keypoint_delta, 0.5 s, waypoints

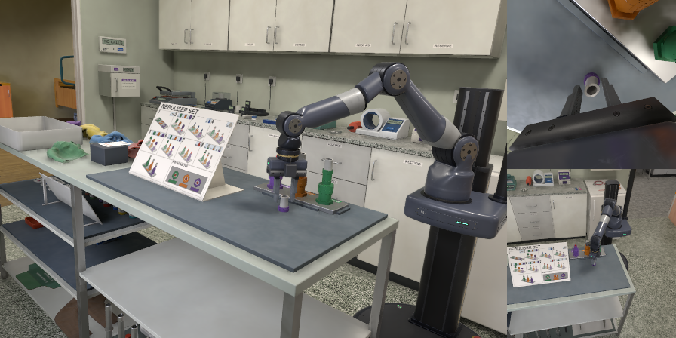R 115 368 1116, 0 100 0, 98 0 20, 39. Base. Camera 421, 1 25 97, 100 -6 0

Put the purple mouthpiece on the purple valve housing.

R500514500 B500500500
